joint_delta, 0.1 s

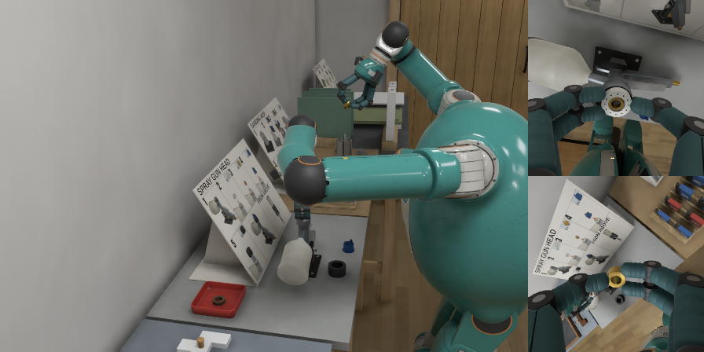R joints 110 77 -43 135 104 -96 -137, 342 -146 383, 54 16 -83, -55 -67 -49, 12, tips 0 -16 130, 12 13 131, -12 13 131. L joints 91 60 -66 117 -84 92 2, 396 140 157, 1 0 -100, 25 -97 0, 25, tips 0 24 130, 12 -19 130, -12 -18 130. Torso joints 476. Base. Camera 51 1270 739, 34 -86 -37, -94 -35 -5

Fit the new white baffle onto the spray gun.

R500500500500500500500488t500506498i500493496m500495497 L498499499501497498501485t500497499i500503499m500503499 B500500500
